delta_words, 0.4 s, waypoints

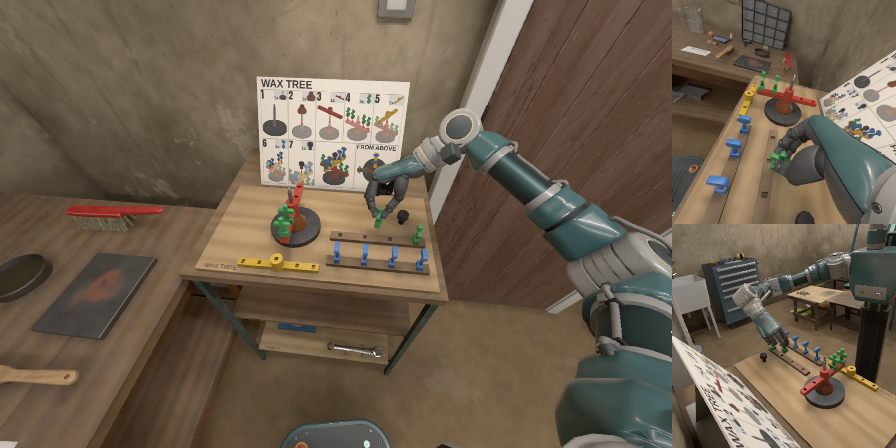R 99 410 398, -17 93 -33, -94 -5 34, 3, tips 15 38 124, 24 56 125, 6 55 125, -10 41 58, -21 40 52. Camera 1376, 0 75 66, 100 0 0

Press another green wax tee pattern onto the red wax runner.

R left 41 up 16 away 15 cw 18 close 3t503521491i498490496m500490495r500501498l500501499
